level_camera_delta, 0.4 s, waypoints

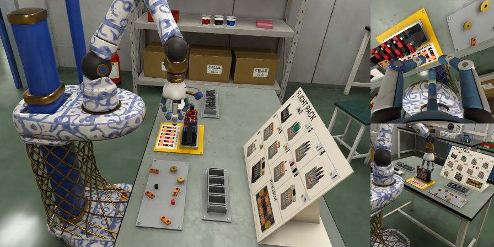R -17 523 873, 0 100 1, -86 0 -52, 30, tips 0 -23 147, 20 11 147, -20 12 147. Base. Camera 658, 2 53 85, 100 -4 0

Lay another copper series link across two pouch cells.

R461540410500442500501t500500500i500500500m499500500 B500500500
